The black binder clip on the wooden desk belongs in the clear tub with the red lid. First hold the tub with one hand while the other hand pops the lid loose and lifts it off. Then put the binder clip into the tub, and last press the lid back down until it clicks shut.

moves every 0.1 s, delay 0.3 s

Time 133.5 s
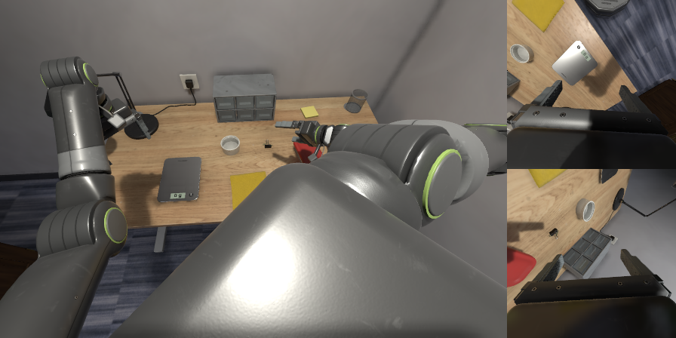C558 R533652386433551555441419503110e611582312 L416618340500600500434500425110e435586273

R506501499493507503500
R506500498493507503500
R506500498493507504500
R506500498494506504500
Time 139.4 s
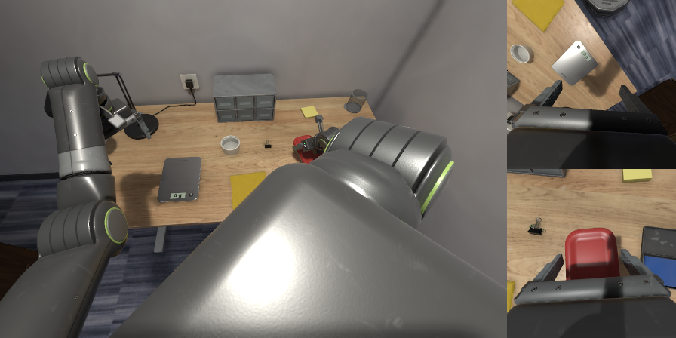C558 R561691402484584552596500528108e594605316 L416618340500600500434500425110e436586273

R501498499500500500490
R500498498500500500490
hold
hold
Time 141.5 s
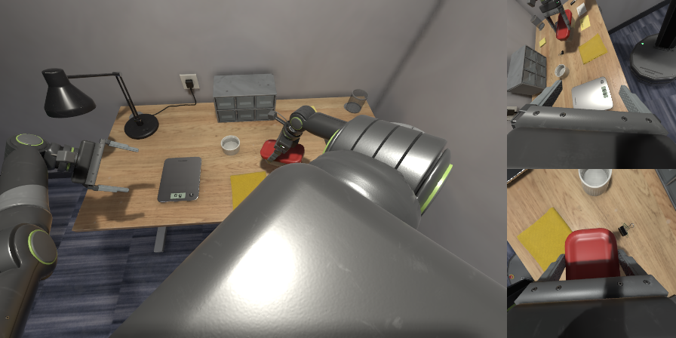C558 R518672378467594509529501596097e589606323 L414639333576560525491547412110e411591259

R456493470498477502500 L533532488496477476500
R456494470498477503500 L532532488496478475500
R455494469498478504500 L531532487496479474500
R455494469498478504500 L529531488497482474500
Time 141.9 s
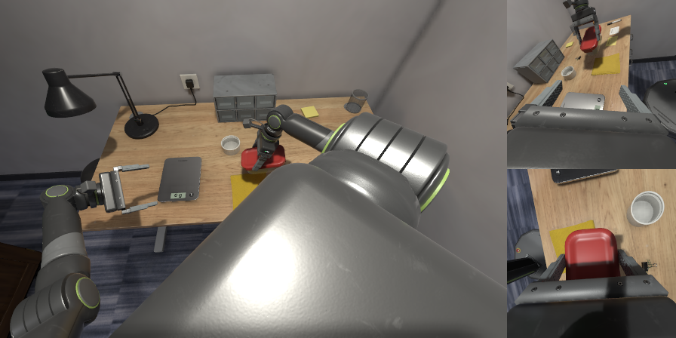C558 R496669364464593490486505599097e575617323 L428655328579531553544533416110e423615243

R455493468498478505500 L527529489497485475500
R455493469498479506500 L520521491498489481500
R455494469499479507500 L512513493499494489500
R457494470499480507500 L506505496500497495500
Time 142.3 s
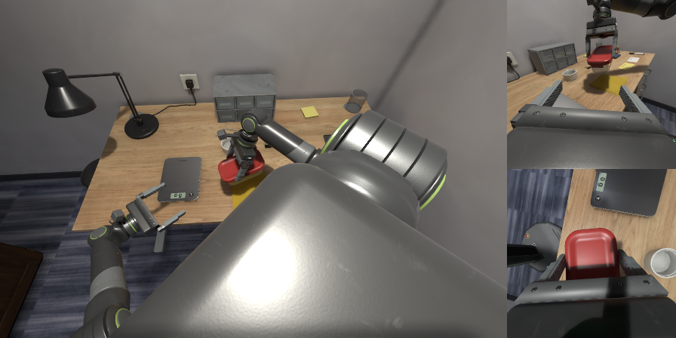C558 R478667352464590476457506590097e555627320 L439668324570507571570509429110e436626234

R460494472498481507500 L503501498500499498500
R471495479499486506500
R483496487500492504500
R493497494
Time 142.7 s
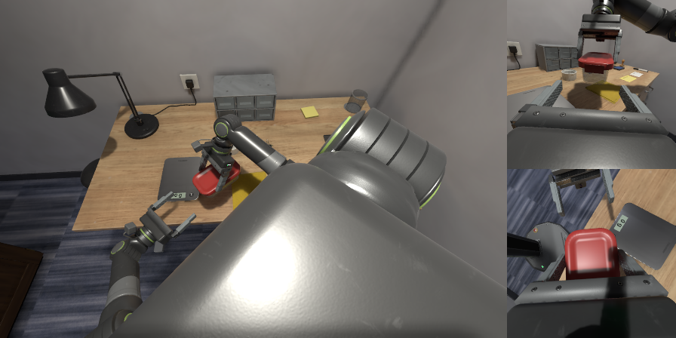C558 R459664339464585462431502572097e535632315 L442672323566500575575500434110e438627233

R498498497500499500500 L501498498
hold
hold
hold
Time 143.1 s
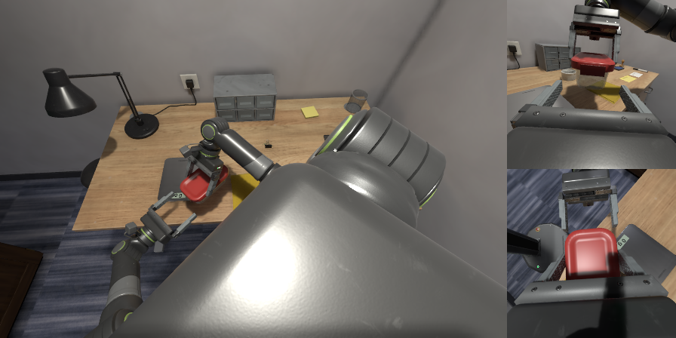C558 R454664336464584459425500566097e530632313 L442672323566500575575500434110e438627233

hold
L500498497
R501500500 L500497497
hold
R500499499 L501498498
hold
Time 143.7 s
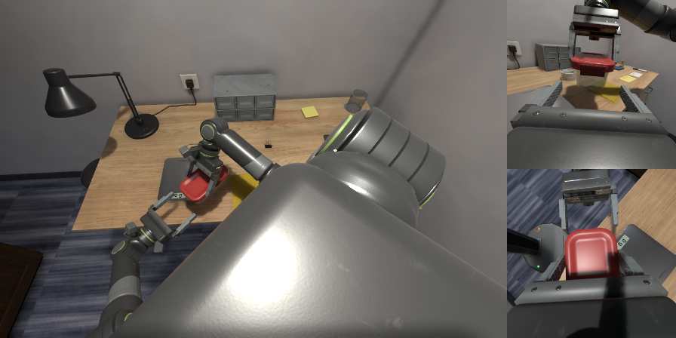C558 R454664336464584459425500566097e530632313 L442671323566500575575500434110e438627232

hold
hold
R498499495 L502498500
R494499491 L504499502
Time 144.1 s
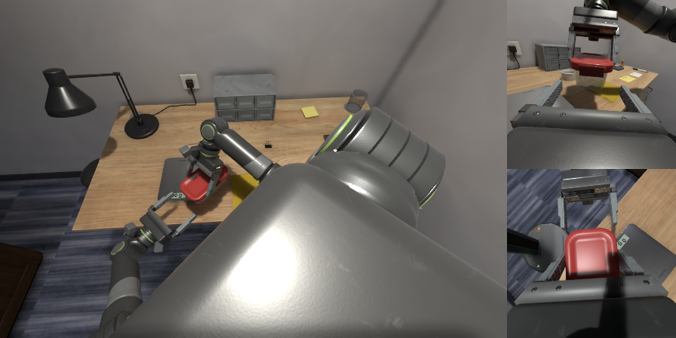C558 R454664336464584459425500566097e530632314 L442671323566500575575500434110e439627232

R489498486 L506499505
R484498481 L507499507
R482499479 L508499507
R483499479 L508498507
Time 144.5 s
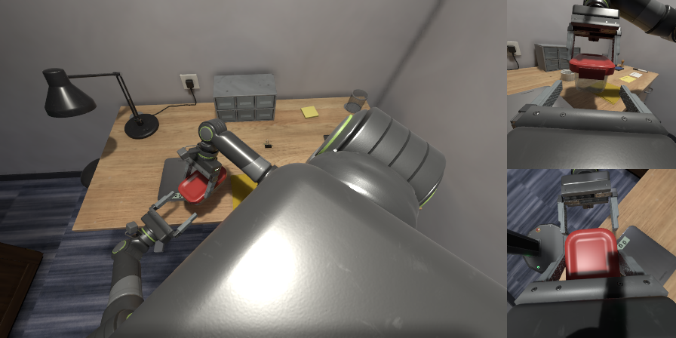C558 R451664333464584459425500566097e527633310 L444671324566500575575500434110e439627234

R488498484 L506498505
R493498490500500501500 L504499502501500500460
R497499495 L502499501501500500460
L501498500500500500460
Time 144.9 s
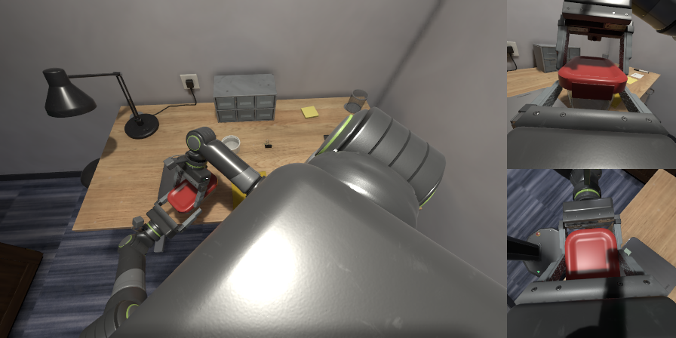C558 R444664325464584459425500566097e520634303 L447671328566500575575500434110e439625237

hold
L501498498500500500460
L501498498500500500460
hold
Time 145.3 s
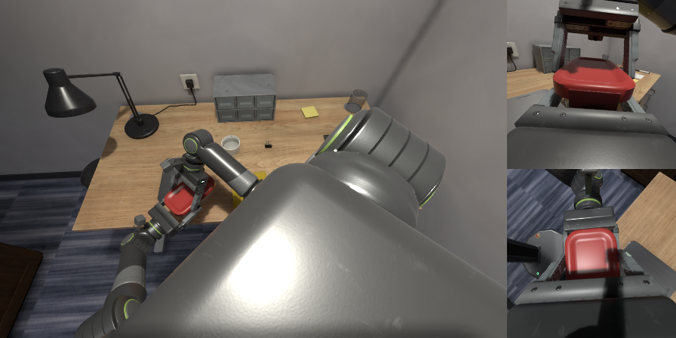C558 R443664324464584459425500566097e519634302 L447671329566500575575500434078e438624239

R500499499
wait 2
R500497499
R500494499
R500489498
R500483498
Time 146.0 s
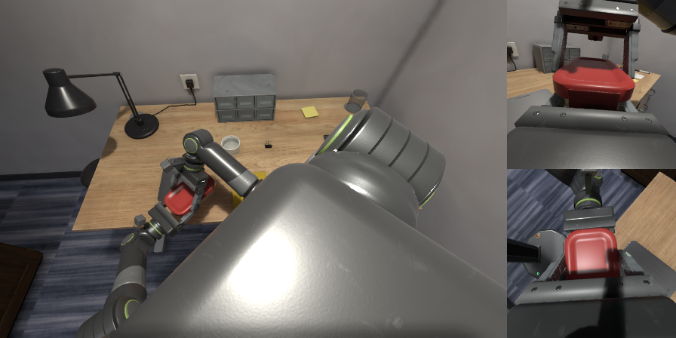C558 R443664324464584459425500566097e519634302 L447671329566500575575500434077e438624239

R500477498
R501480499
R500483499
R500485499 L501498498
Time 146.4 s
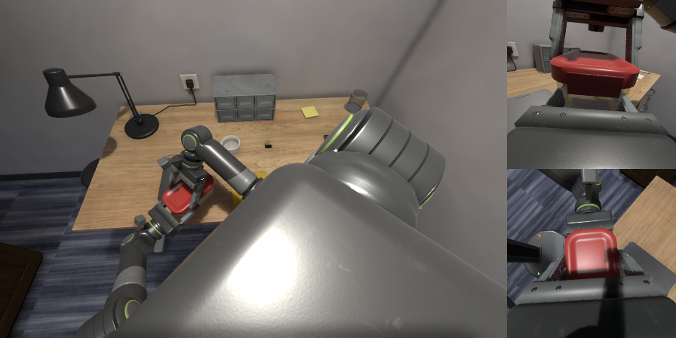C558 R443657324463584459425500566097e519634303 L447671329566500575575500434077e438624239

R501490499
hold
R500499498
hold
